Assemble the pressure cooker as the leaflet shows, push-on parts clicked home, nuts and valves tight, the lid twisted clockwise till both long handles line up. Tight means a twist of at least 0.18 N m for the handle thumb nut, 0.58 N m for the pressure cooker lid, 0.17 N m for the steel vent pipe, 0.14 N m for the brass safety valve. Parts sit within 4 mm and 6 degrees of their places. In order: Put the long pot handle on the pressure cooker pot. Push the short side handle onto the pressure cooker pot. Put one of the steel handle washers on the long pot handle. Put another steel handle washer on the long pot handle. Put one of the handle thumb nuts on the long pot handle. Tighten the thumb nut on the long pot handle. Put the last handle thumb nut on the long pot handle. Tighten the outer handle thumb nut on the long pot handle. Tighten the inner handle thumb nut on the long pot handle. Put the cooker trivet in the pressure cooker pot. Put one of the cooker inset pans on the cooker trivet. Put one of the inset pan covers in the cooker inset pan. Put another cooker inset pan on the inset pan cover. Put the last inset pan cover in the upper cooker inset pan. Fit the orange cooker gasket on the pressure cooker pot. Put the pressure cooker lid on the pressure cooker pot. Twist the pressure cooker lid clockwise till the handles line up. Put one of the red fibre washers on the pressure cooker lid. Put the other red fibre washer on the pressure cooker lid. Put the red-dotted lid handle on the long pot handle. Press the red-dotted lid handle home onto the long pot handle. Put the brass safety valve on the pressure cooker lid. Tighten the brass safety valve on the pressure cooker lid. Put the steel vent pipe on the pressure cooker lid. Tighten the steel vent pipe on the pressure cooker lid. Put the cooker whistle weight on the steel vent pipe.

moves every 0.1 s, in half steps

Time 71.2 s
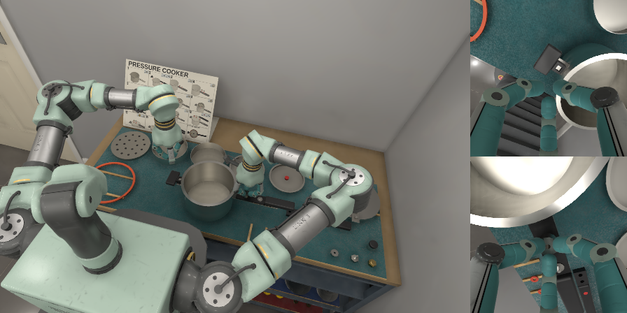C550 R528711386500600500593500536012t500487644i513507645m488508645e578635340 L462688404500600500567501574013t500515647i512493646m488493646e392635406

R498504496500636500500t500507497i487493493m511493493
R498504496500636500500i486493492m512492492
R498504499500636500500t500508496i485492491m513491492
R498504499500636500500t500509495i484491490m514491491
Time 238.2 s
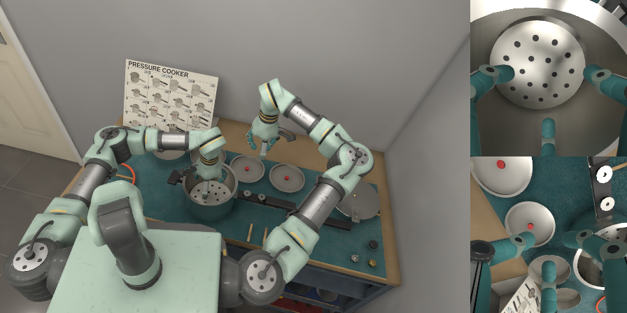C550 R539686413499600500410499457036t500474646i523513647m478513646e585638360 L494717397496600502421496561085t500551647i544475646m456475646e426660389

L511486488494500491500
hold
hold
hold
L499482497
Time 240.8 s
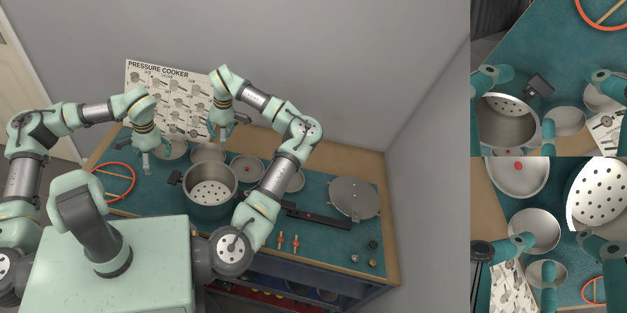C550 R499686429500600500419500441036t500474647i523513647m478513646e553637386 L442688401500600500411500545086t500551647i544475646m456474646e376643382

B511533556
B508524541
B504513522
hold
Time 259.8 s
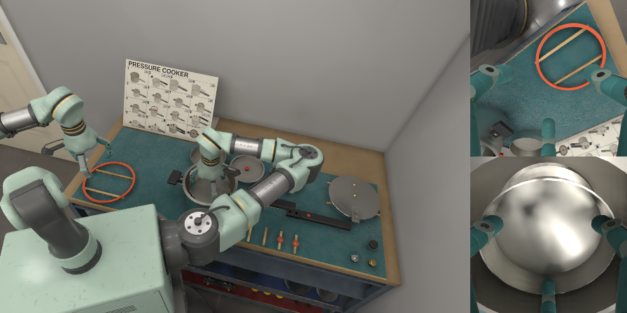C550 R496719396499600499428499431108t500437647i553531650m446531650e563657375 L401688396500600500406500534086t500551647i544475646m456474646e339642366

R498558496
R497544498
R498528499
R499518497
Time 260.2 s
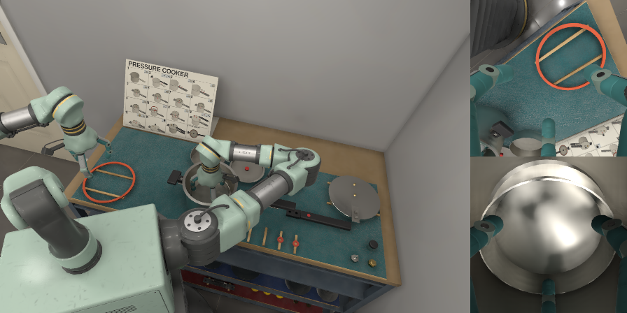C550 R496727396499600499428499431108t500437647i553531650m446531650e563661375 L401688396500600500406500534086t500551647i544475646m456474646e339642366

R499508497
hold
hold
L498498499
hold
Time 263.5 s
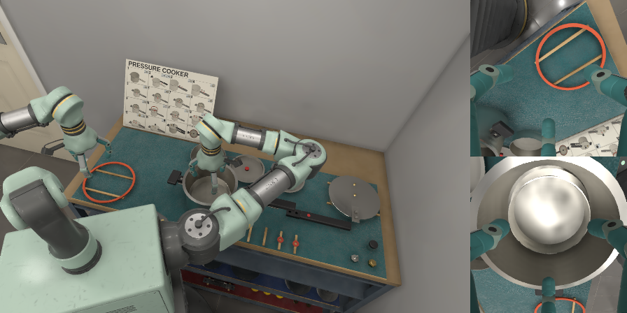C550 R496703395499600500428499431095t500444647i548528647m452528647e563652375 L401688396500600500406500534086t500551647i544475646m456474646e339642366

R499462497
hold
hold
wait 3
Rt500497501i502502501m497502501
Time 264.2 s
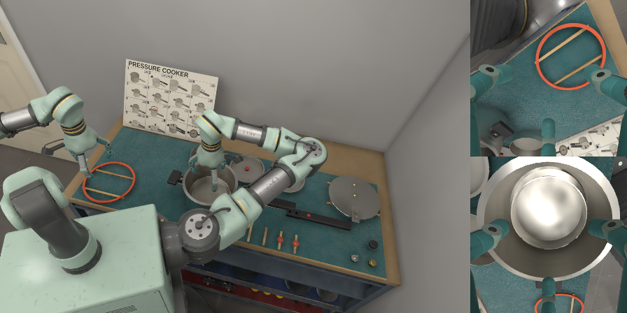C550 R496700396499600500428499431096t500444647i548528647m452528647e563650375 L401688396500600500406500534086t500551647i544475646m456474646e339642366

Rt500489502i509505502m491506502
Rt500481501i517510501m483510501
Rt500482500i519511499m481511499
Rt500484498
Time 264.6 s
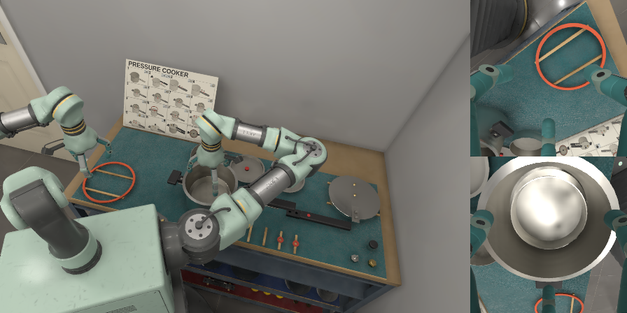C550 R496700396499600500428499431138t500424648i567539648m433539648e563650375 L401688396500600500406500534086t500551647i544475646m456474646e339642366

hold
Rt500496499
hold
Rt500504500i498499500m502499500 Lt500502500i502499500m498499500
R503484499t500512500i491495500m509495500 Lt500511500i510495500m491495500
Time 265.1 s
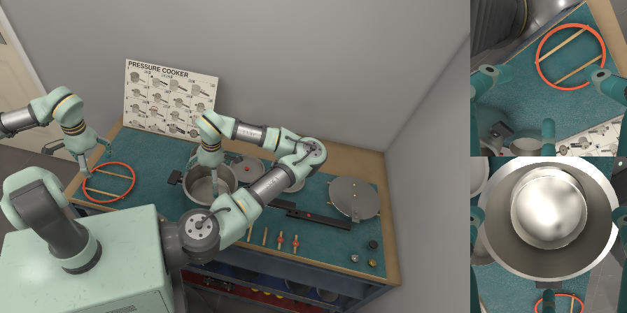C550 R496700396499600500428499431142t500419647i570540647m430541647e563650375 L401688396500600500406500534086t500551647i544475646m456474646e339642366

R509470501t500512500i490494500m510494500 Lt500519500i517490500m484491500
R535468512t500510499i491495499m509494499 Lt500519500i517490500m483490500
R569480523t500507499i491495499m509495499
R604498535t500505500i491495500m509494500
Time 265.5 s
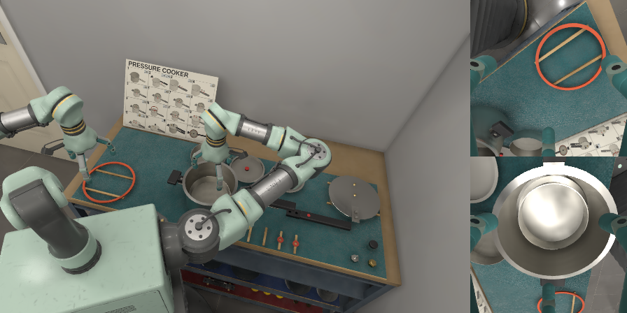C550 R502696398499600500428499431117t500433646i557533647m443533647e566649371 L401688396500600500406500534127t500572647i562464647m438464647e339642366

R626508543501500498500t500505500i490494500m510494500
R633514547t500506500i489494500m511494500
R634516548t500508500i490494500m510494500
R633522547t500508500i490494500m511494500
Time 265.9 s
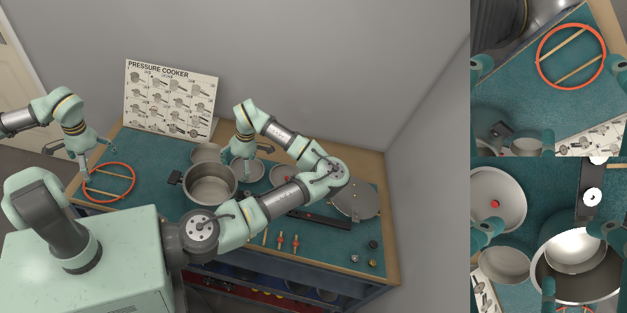C550 R525699406499600500428499431094t500440646i545526647m455526647e575650357 L401688396500600500406500534130t500573647i563464647m437463647e339642366

R631530546t500508500i490494495m511494495
R627542545t500508500i490494492m510494492
R623556543t500509500i489494488m511494487
R617566541t500511497i489494490m510494490
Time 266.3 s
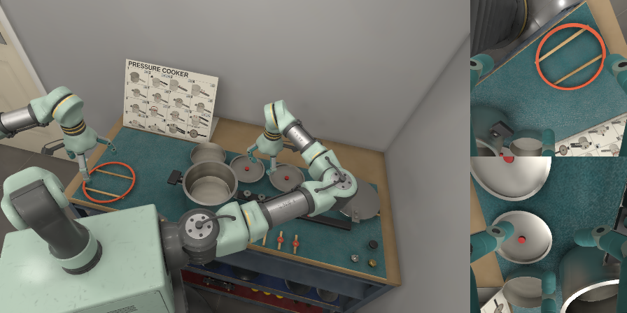C550 R548706414499600500428499431066t500451647i532519639m469518639e578652350 L401688396500600500406500534130t500573647i563464647m437463647e339642366

R614572539t500512493i491494494m509495494
R603570537t500512489i497498497m503498498
R594564533t500512489i497498499m503498499
R570548526502498497500t500510493m502499500
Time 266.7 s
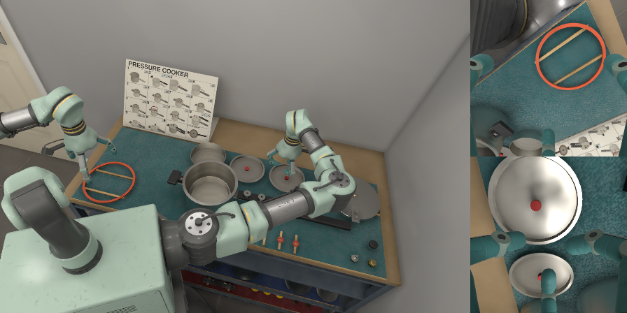C550 R568719421499600499428499431044t500467636i524514633m476514633e577654351 L401688396500600500406500534130t500573647i563464647m437463647e339643366

R548532518t500508497m502499499
R523516509t500504501i488494494m512493494
Rt500495502i499500500m501500500
R501498498t500498499m498501501
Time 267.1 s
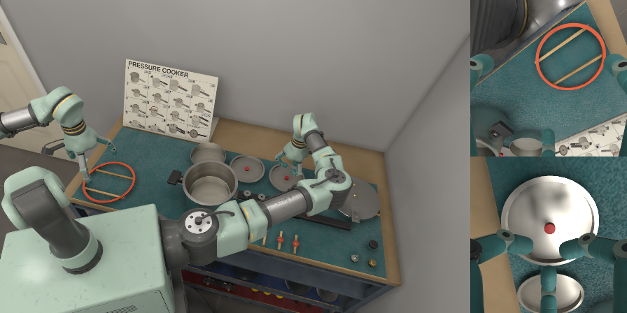C550 R575724423500600500429500430029t500472634i517510630m483510630e576655353 L401688396500600500406500534130t500573647i563464647m437463647e339643366

Rt500502498
hold
Rm499501501
hold
R497496498
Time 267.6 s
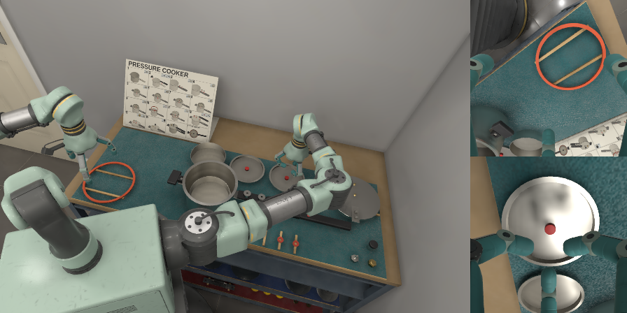C550 R575724423500600500429500430036t500474632i522513632m478513633e576655353 L401688396500600500406500534130t500573647i563464647m437463647e339643366

R496494499
hold
hold
hold
R498510496t500502500i499499500m502499500
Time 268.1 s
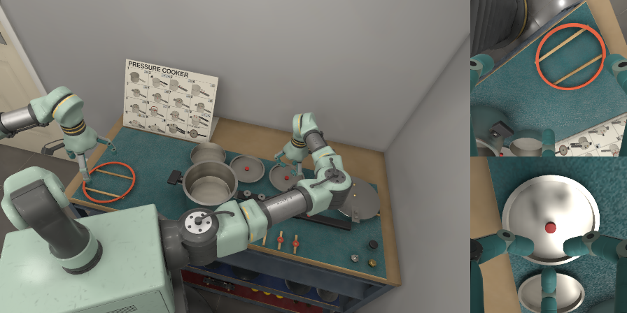C550 R575723424500600500429500430036t500474632i522513632m478513633e576655353 L401688396500600500406500534130t500573647i563464647m437463647e339642366

R499524494t500503499i497498499m504498498
R497548493499500502500t500501500i499499500m501499500
R497560493t500503499i495497498m505497498
R497568493t500500501i501500501m499500501
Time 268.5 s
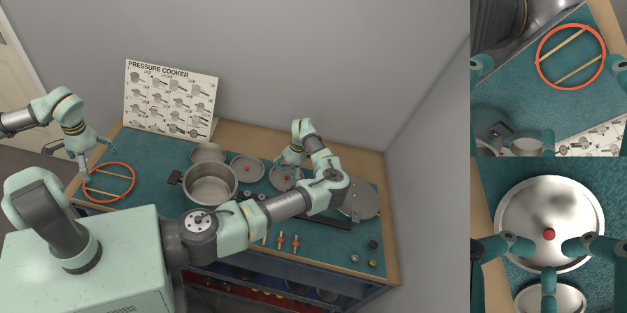C550 R574731423500600500429499430030t500477632i520511632m480512632e576656354 L401688396500600500406500534130t500573647i563464647m437463647e339642366

R499562494
R499546497
R499530497t500499500
R499514497
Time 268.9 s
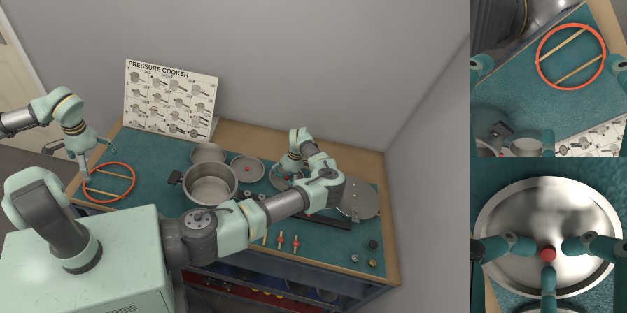C550 R574741423500600500429499430031t500476633i521512633m480512633e575658356 L401688396500600500406500534130t500573647i563464647m437463647e339643366

hold
hold
hold
Rt500504500i496499500m503498500
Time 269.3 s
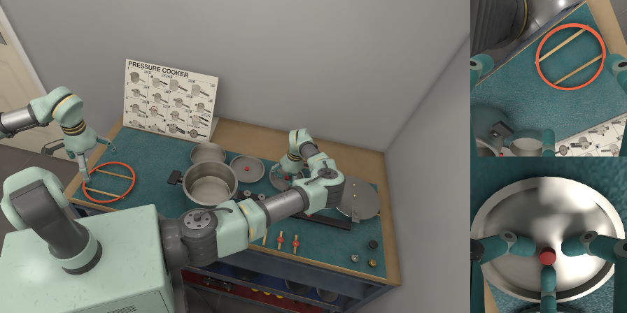C550 R574741423500600500429500430032t500476632i521511632m479512632e575658356 L401688396500600500406500534130t500573647i563464647m437463647e339642366

Rt500505500i496498500m504498500
Rm504498500
Rt500503500i496498500m504498500
Rt500503501i496498501m504498501
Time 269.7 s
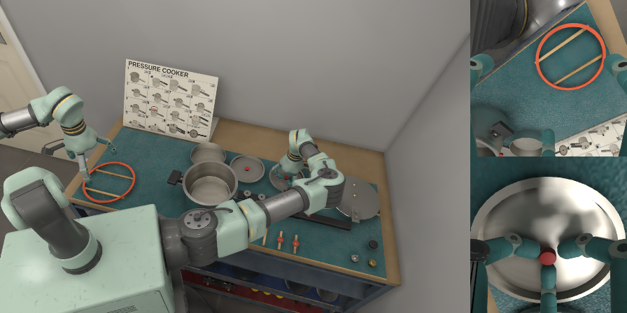C550 R574741423500600500429500430021t500482632i516509632m484509632e575658356 L401688396500600500406500534130t500573647i563464647m437463647e339642366

hold
Rt500503500i496498500m504498500
Rt500499500i496497500m504498500
Ri498499500m504497500
Rt500504497i494497496m506497496
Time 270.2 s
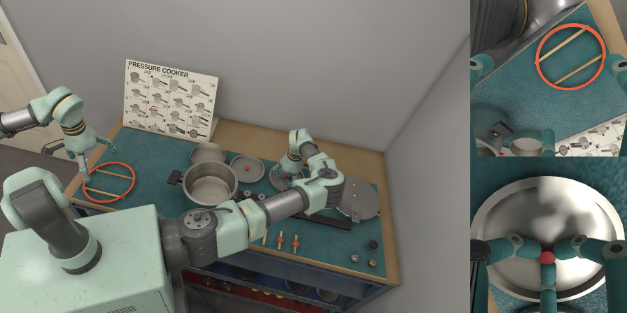C550 R574741423499600500429500430015t500482633i513507633m488507633e575658356 L401688396500600500406500534130t500573647i563464647m437463647e339642366

Rt500515490i483491485m517491485
Rt500522483i474486472m525486472
R499494497t500522483i473484471m526485471
R499486497m526484471
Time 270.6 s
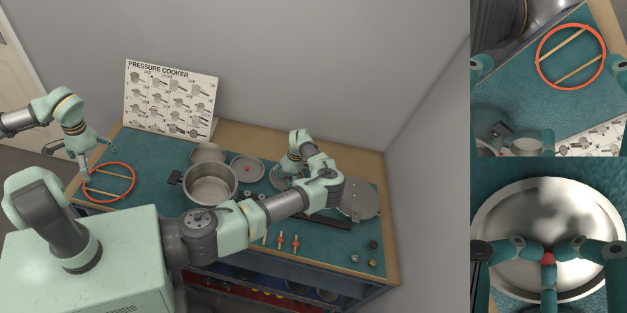C550 R574742422500600500429499430012t500485631i511507631m489507631e575658356 L401688396500600500406500534130t500573647i563464647m437463647e339642366

R497474498
R489454495
R477434491
R452416482
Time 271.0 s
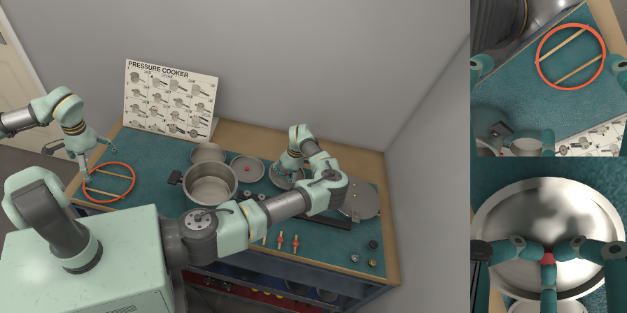C550 R572734422500600500429500430011t500486631i511507632m489507631e576657354 L401688396500600500406500534130t500573647i563464647m437463647e339642366

R427406472
R407400466
R399400463
R397400463
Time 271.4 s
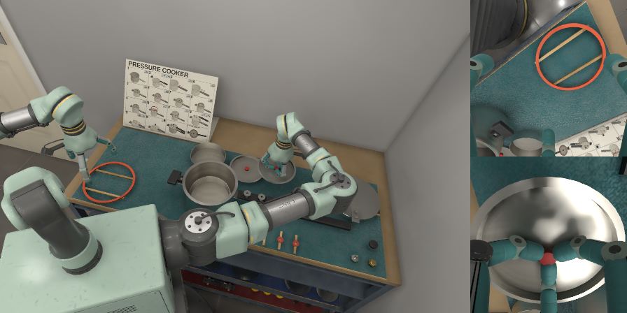C550 R556717416500600500429500430011t500486631i511507632m489507631e578654349 L401688396500600500406500534130t500573647i563464647m437463647e339642366

R396404461499502502500
R390412459
R382426456
R372448454
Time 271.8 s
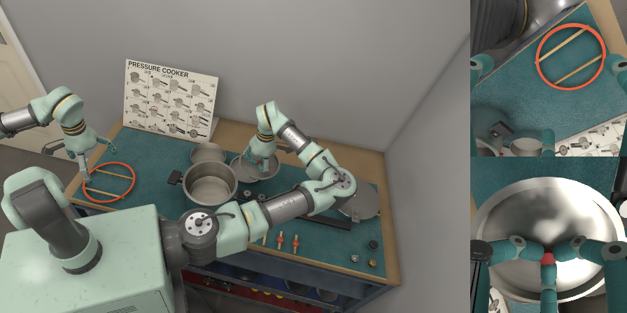C550 R537702410500600501428500431011t500486631i511507632m489507631e577652351 L401688396500600500406500534130t500573647i563464647m437463647e339642366

R366468452
R362486450e465496568 Le502502501
R362494450e457496577
R364500448
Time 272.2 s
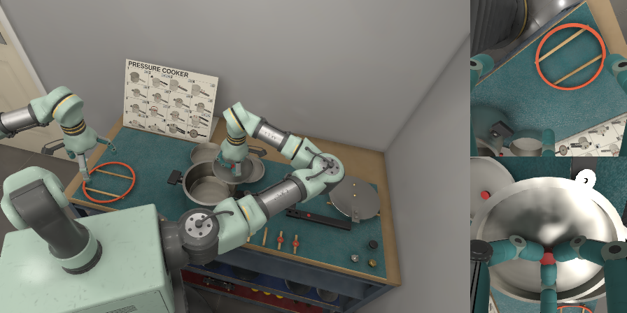C550 R513700401500600500428500431011t500486631i511507632m489507631e572651362 L401688396500600500406500534130t500573647i563464647m437463647e339643366

R370510450
R402538462
R441564477
R476568489499502502500
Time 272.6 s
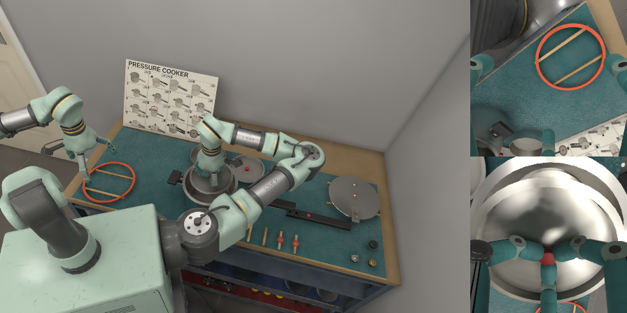C550 R496707396500600500428500431011t500486631i511507632m489507631e563654375 L401688396500600500406500534130t500573647i563464647m437463647e339643366

R495552494
R499528497i474483469
hold
hold
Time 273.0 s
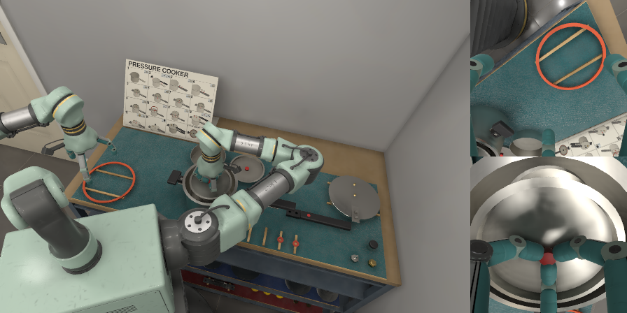C550 R496713396499600500427499431011t500486631i511507632m489507631e563658375 L401688396500600500406500534130t500573647i563464647m437463647e339643366

hold
hold
R495510497
R493526495
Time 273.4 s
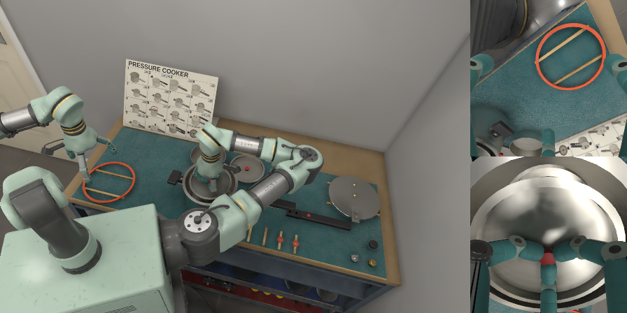C550 R496714396499600500427499431011t500486631i511507632m489507631e563658375 L401688396500600500406500534130t500573647i563464647m437463647e339643366

R492548494498500499500
R495558497
R498558496
R499548497
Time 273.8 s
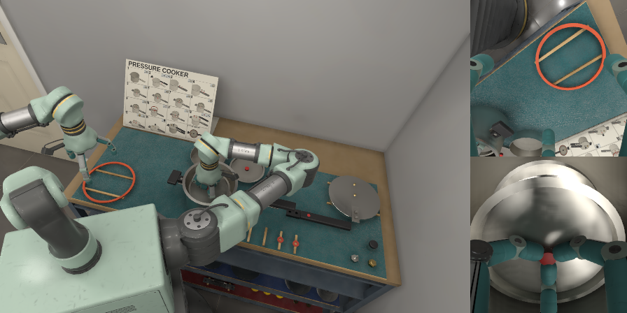C550 R495725395500600499427499431011t500486631i511507632m489507631e562663375 L401688396500600500406500534130t500573647i563464647m437463647e339643366

R499534497
R498524499
R499516497
R499512497
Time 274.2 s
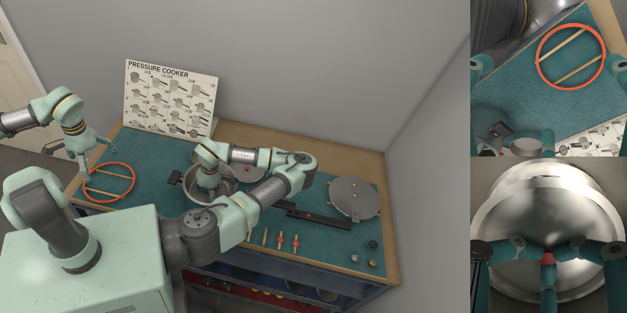C550 R495729395500600499427499431011t500486631i511507632m489507631e562665375 L401688396500600500406500534130t500573647i563464647m437463647e339643366

R499508497
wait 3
Rt500511492i484490486m516491487
Rt500501500i499500500m501500500
Rt500498500i501501500m499501500
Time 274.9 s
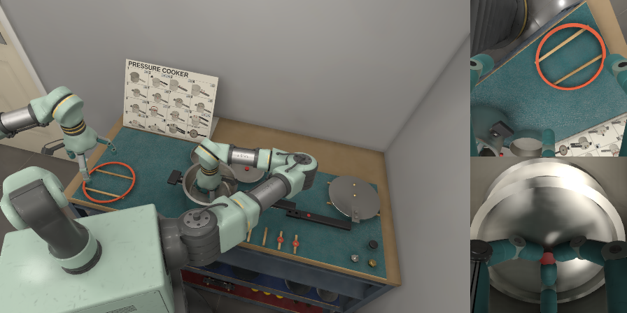C550 R495730395500600499427499431013t500485632i512508632m488507632e562666375 L401688396500600500406500534130t500573647i563464647m437463647e339643366

Rt500497500i502501500m498501500
Rt500496500i503501500m497501500
Rt500493500i507504500m493504500
Rt500493501i508504501m492505501
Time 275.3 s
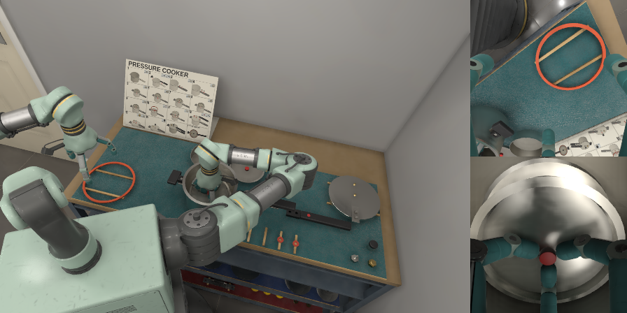C550 R495730395500600499427499431023t500479631i516510632m484509632e562666375 L401688396500600500406500534130t500573647i563464647m437463647e339643366

Rt500493501i508504501m492505501
Rt500495501i506503501m494503501
hold
R499490497t500498501m497501501
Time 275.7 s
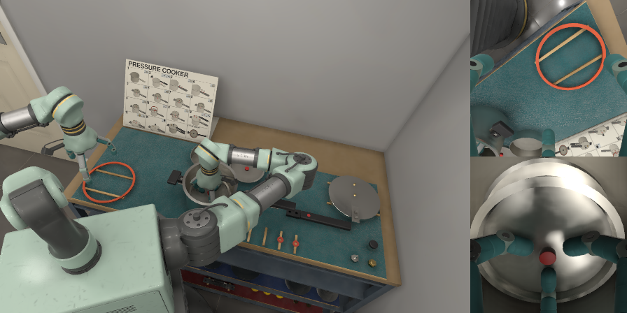C550 R495730395500600499427499431036t500474632i522513632m478513632e562666375 L401688396500600500406500534130t500573647i563464647m437463647e339643366

R499476497t500503500i499499499m501500499
R499450497t500509497i492495496m508496496
R498424496t500514494i485491491m515491491
R497396498t500500501i499500501m501499501
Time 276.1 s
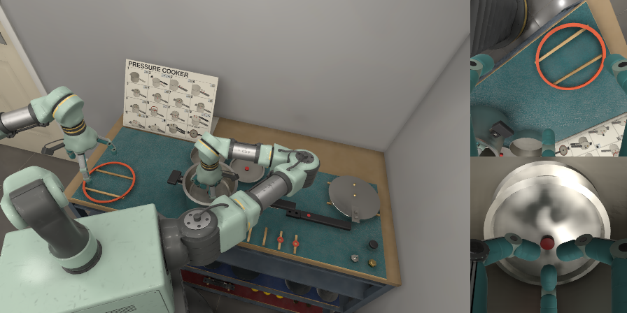C550 R495721395500600499427499431015t500484629i513507627m487508627e562663375 L401688396500600500406500534130t500573647i563464647m437463647e339643366

R498376499m496502504e498444511
R498380521e488442518
R495406557500498500500
R491440595
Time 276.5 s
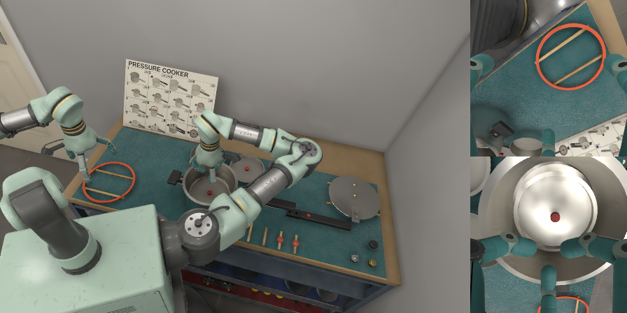C550 R495702401499600499428499431029t500477633i519511632m481511632e561653377 L401688396500600500406500534130t500573647i563464647m437463647e339643366

R489468623
R489486633501498498500
R488496635
R488512630
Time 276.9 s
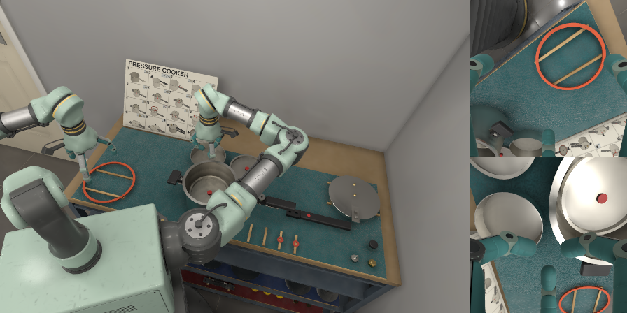C550 R493700425500600498429499430030t500477633i519512632m481511633e553651386 L401688396500600500406500534130t500573647i563464647m437463647e339643366

R490534621
R492560601
R495578571
R495578543
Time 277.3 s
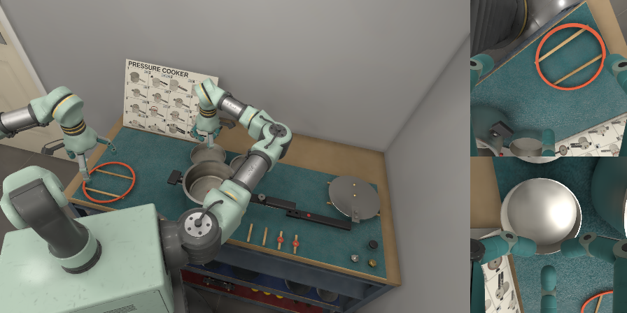C550 R492710442500600498429499430030t500477633i519512632m481511633e543654393 L401688396500600500406500534130t500573647i563464647m437463647e339643366

R497562522504498501500
R498536511
R499516502
hold
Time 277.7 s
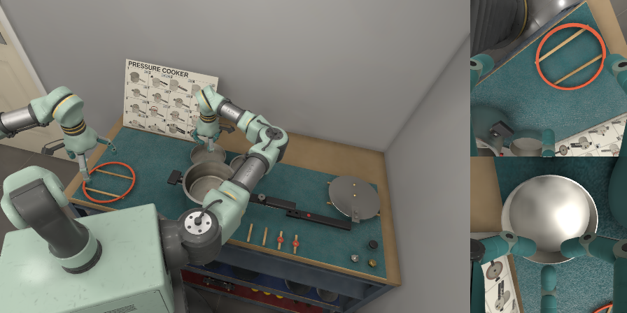C550 R492717445499600500429500429030t500477633i519512632m481511633e541659394 L401688396500600500406500534130t500573647i563464647m437463647e339643366

hold
hold
R499514497t500496500i504502501m496502500
R499532497500502500500t500490502i511506504m489506504
R501558496t500487508i518510514m482510514
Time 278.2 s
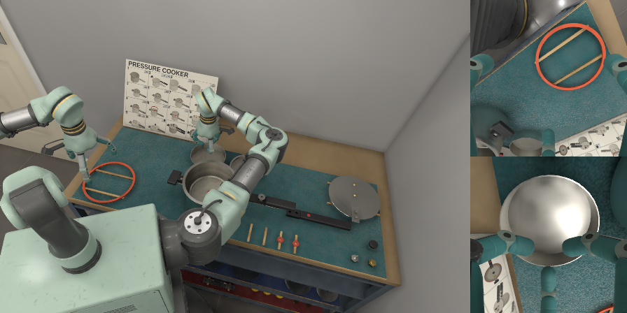C550 R492720445499600500429500430038t500473633i523513633m477513633e542660394 L401688396500600500406500534130t500573647i563464647m437463647e339643366

R499570497t500475513i522513513m478513513
R499566497t500476511i520511509m480512509
R499548497501500498500m488507502
R499522497
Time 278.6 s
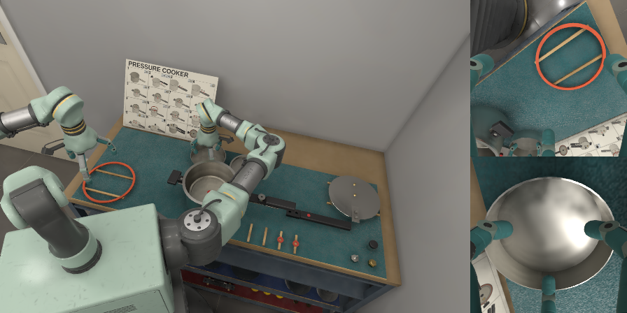C550 R492732445500600500429500430092t500446647i547527647m453527647e541666393 L401688396500600500406500534130t500573647i563464647m437463647e339643366

hold
R499498497
Rt500499500
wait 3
Rt500492500i507505500m493504500
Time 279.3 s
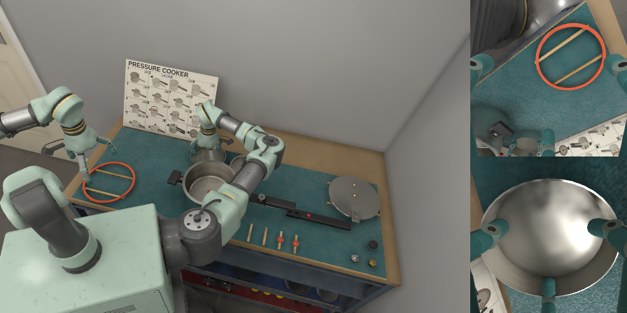C550 R492733445500600500429500430096t500443647i548528647m451528646e541667393 L401688396500600500406500534130t500573647i563464647m437463647e339643366

Rt500484500i515509500m485509500
Rt500483500i515509500m485509500
Rt500484499i515508499m485509499
Rt500482497i517510497m483510497
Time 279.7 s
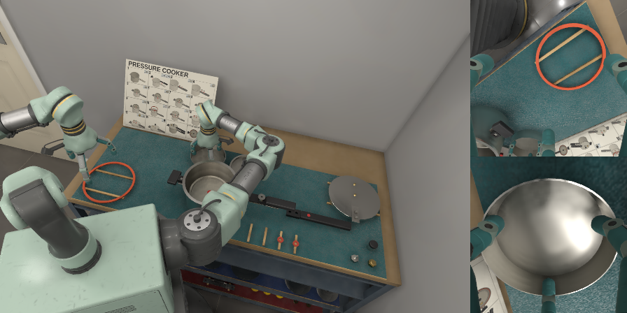C550 R492733444500600500429500430107t500437649i553530650m447530650e541667393 L401688396500600500406500534130t500573647i563464647m437463647e339643366

Rt500481495i519511495m480511495
Rt500479494i521513493m478513494
Rt500476493i523514492m476514492
Rt500474492i525515490m474515490
Rt500473492i527517489m472517489
Rt500472491i529518487m470518487
Rt500471490i531520486m468520486
Rt500470490i533521484m466521484
Rt500469489i535522483m464522482
Rt500468489i537524481m462523481
Rt500467488i539525479m460525479
Ri541526478m458526477
Rt500466487i543527476m457527475
Rt500465487i544527475m455527474
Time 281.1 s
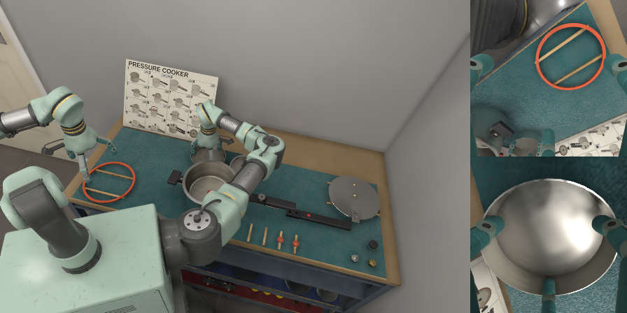C550 R492733445500600500429500430108t500438648i553531650m446531650e541667393 L401688396500600500406500534130t500573647i563464647m437463647e339643366

Rt500463487i545527474
Rm455527473
Rt500462487i546527473m454527473
Rt500462486
hold
Rt500461486
Rt500461486
hold
Rt500460485
hold
hold
hold
Ri546527473
hold
Ri546526473
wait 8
Ri547526473
hold
hold
hold
hold
hold
hold
hold
R499494497
R499484497
R499466497
